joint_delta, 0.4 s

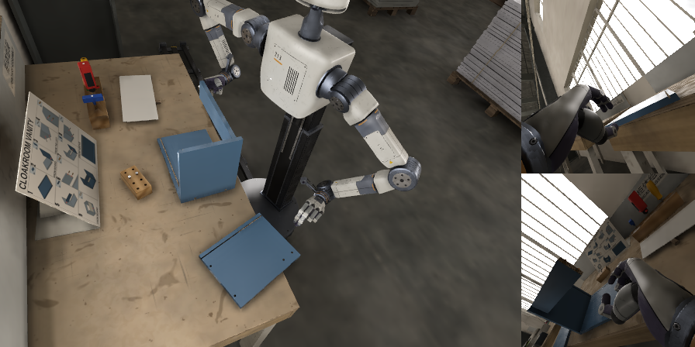R joints -6 88 -94 122 70 88 54, 213 -302 1000, 58 82 -1, 82 -58 0, 10, tips 17 29 107, 18 65 108, 7 43 74, -10 40 66, -22 39 59. L joints -22 63 -58 107 -95 -91 141, 315 358 887, 89 14 -44, -42 -14 -90, 31, tips 16 -26 123, 23 -71 124, 6 -73 124, -10 -40 65, -21 -39 59. Torso joints 790. Base. Camera 960 595 1888, -53 -37 -76, -72 68 16

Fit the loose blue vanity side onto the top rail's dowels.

R500500500500500500500501t500500500i500500500m500500500r500500500l500500500 L586388493287342449607511t499507502i500495501m500498501r500500501l500500501 B500500500
